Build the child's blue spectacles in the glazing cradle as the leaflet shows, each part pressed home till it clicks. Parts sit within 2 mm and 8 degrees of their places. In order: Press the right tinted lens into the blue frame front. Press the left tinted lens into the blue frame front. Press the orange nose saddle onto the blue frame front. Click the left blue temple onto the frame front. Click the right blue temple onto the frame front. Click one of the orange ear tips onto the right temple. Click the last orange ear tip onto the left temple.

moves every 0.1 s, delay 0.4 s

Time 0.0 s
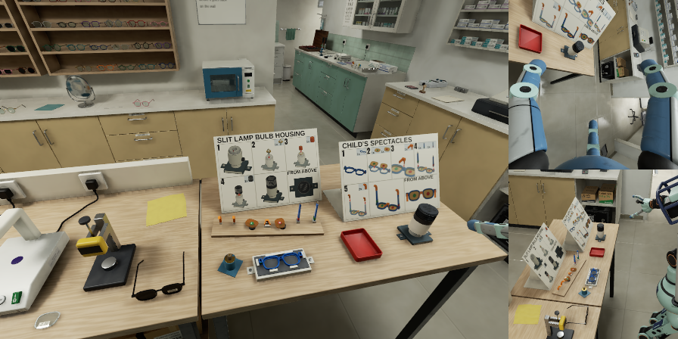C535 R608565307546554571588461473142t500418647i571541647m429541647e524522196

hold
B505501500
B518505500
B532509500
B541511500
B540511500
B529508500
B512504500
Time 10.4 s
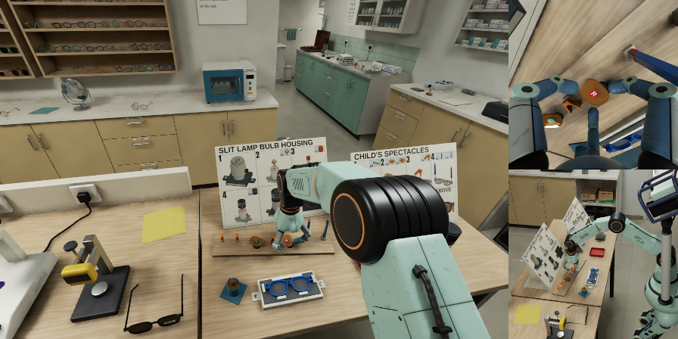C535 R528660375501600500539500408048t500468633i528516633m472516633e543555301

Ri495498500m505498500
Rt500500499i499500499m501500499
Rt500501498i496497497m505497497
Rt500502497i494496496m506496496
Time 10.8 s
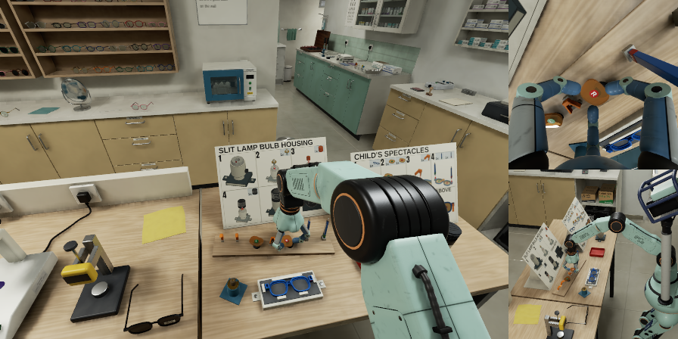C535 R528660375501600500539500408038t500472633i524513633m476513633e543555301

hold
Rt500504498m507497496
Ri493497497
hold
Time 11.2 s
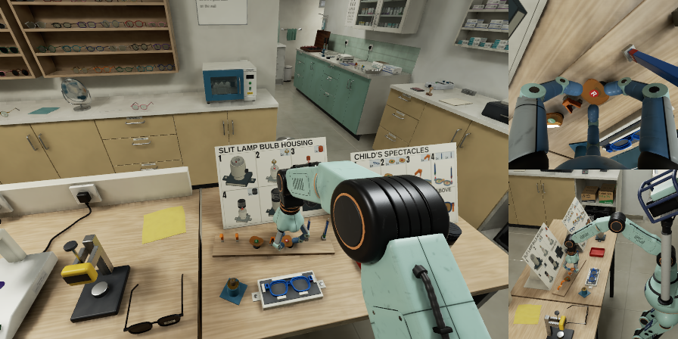C535 R528660375501600500539500408035t500474633i522513633m478513633e543555301

R500499500
R500493500
R500486498
R502483490
R503484482500499500500
R504486476499495500500
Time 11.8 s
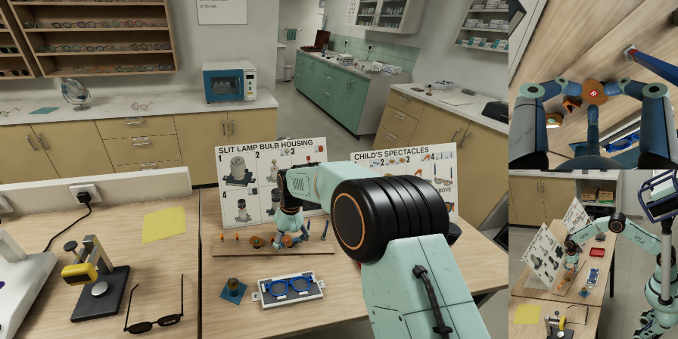C535 R528660375501600500539500408035t500474633i522512633m478512633e543555301

R504489473499489500500
R504493474500481500500
R504497478500474500500
R503498480500470500500
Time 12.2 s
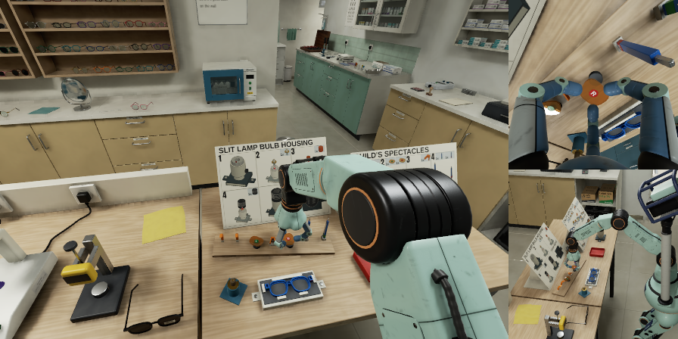C535 R529654371501600500540500408035t500474633i522512633m478512633e544549296

R503499481500470500500
R503500480500469500500
R503501480499469500500
R503501481499470500500
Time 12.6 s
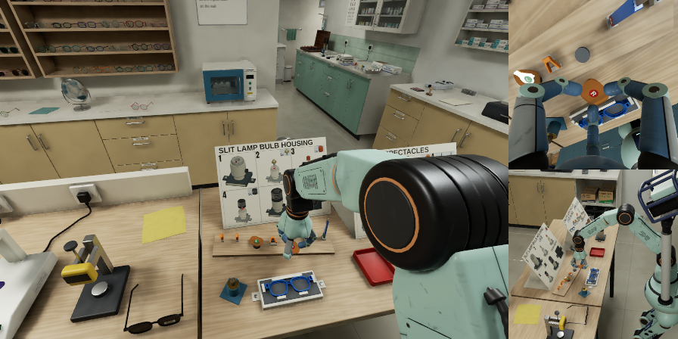C535 R530650361500600501559500419035t500474633i522512633m478512633e545540288

R504503481500470500500
R503504481500470500500
R503505481500470500500
R503507484500473500500
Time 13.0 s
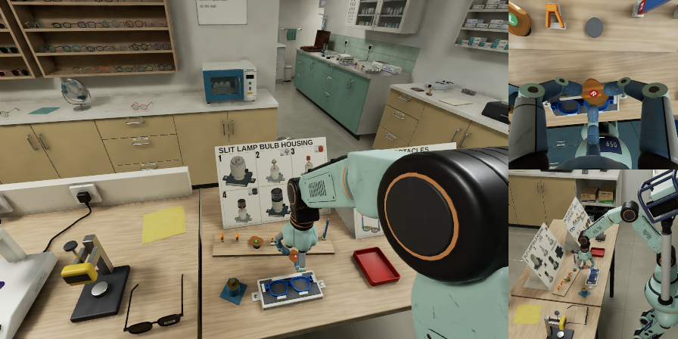C535 R532650351500600501592500460035t500474633i522512633m478512633e546535283

R502509486500475500500
R501509490500479500500
R501508493499483500500
R501507497500488500500
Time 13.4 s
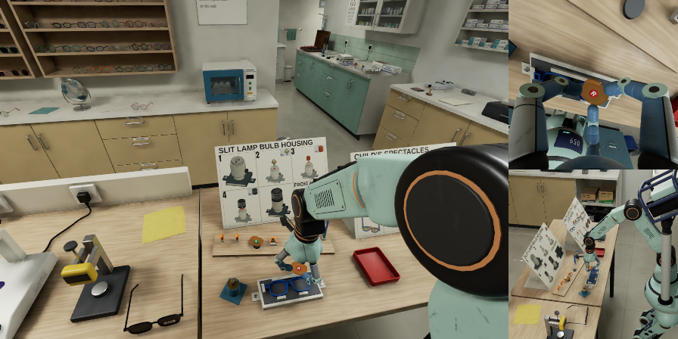C535 R533652342499600501600500505035t500474633i522512633m478512633e547531279

R501505499500491500500
R500503499500495500500
hold
hold
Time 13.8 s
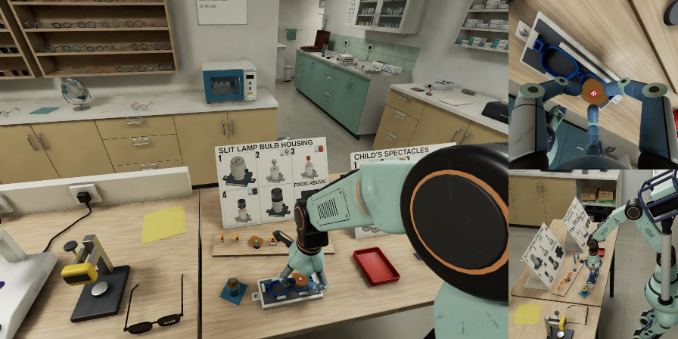C535 R534656338499600501593501537035t500474633i522512633m478512633e547531278

hold
hold
R501501500500501500500
R501503500
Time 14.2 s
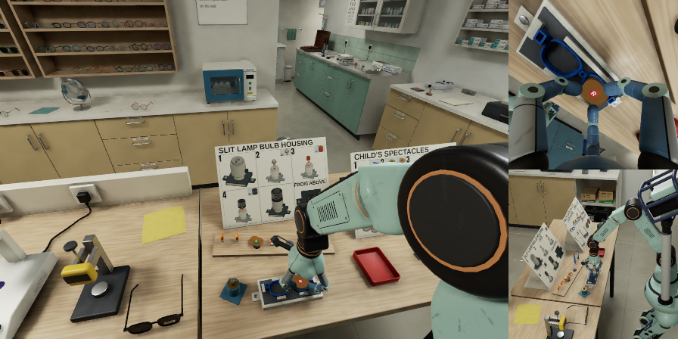C535 R534657337499600501589501545035t500474633i522512633m478512633e547531279

R501505500
R500506500
R500506500
R500505500
R500500500
hold
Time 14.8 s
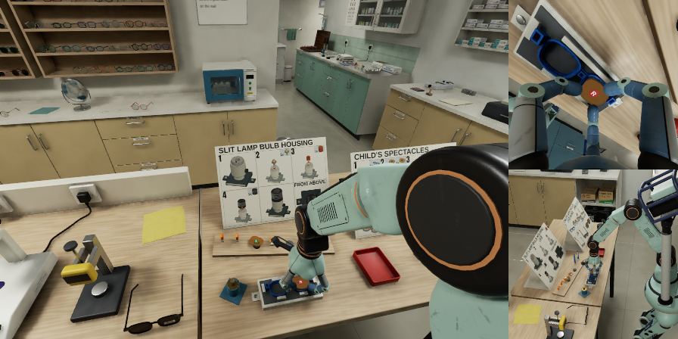C535 R534658337499600501590501544035t500474633i522512633m478512633e547532279

R500500500
hold
hold
hold
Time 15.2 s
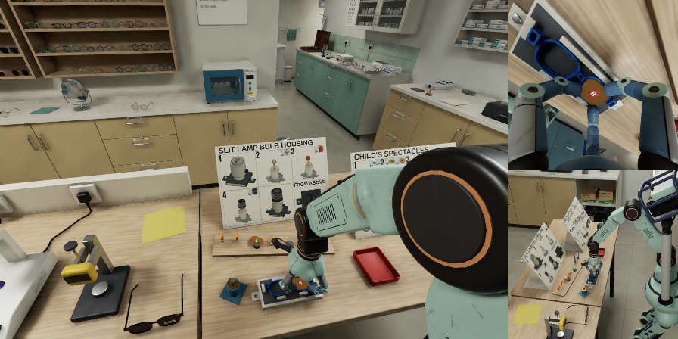C534 R534659337499600501590500544035t500474633i522512633m478512632e547532280

Rt500503499i495498497m505497498
Rt500501499i498499499m502499499
Rt500499500i501501500m499501500
Rt500497500i503502500m497502500
Rt500497500
Rm498501500
Ri502501500
